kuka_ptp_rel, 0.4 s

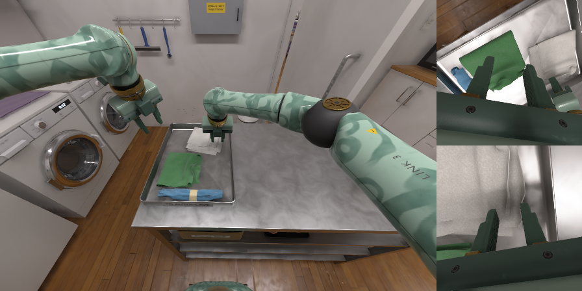R joints 99 0 -105 55 111 -83 82, 625 3 54, 24 0 -97, 0 -100 0, 31. L joints 115 44 -95 104 124 -104 -38, 530 206 202, 23 0 -97, 74 -65 18, 41. Torso joints 299. Base. Head 0 45. Camera 163 0 477, 71 0 -71, 0 -100 0

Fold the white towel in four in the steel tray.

R: PTP_REL {A1 -0.40, A2 -0.69, A3 0.08, A4 -1.49, A5 0.36, A6 -0.15, A7 0.27}
R: GRIP(27.7)
